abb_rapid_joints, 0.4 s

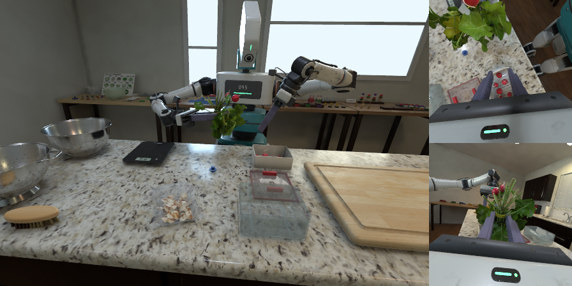R joints 61 57 -71 100 3 42 -107, 493 -58 187, 16 97 17, 99 -16 1, 31. L joints 109 46 -94 93 123 -81 131, 471 130 150, -3 -44 -90, -99 11 -2, 43. Torso joints 342. Base. Camera 1276 136 391, -90 -23 -38, -26 97 2
T_ROB_R: MoveAbsJ [60.6,57.0,-71.3,100.3,2.8,41.5,-107.3], vmax, fine, tool0;
T_ROB_R: g_MoveTo 31.4;
T_ROB_L: MoveAbsJ [109.3,46.0,-93.5,93.1,123.0,-81.2,131.5], vmax, fine, tool0;
T_ROB_L: g_MoveTo 43.3;
Set_torso [342.0];
Set_base [0.0,0.0,0.0];

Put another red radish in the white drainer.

T_ROB_R: MoveAbsJ [60.3,57.0,-71.2,100.4,3.0,41.4,-107.4], vmax, fine, tool0;
T_ROB_R: g_MoveTo 26.2;
T_ROB_L: MoveAbsJ [113.9,49.7,-87.5,102.8,123.6,-64.4,149.0], vmax, fine, tool0;
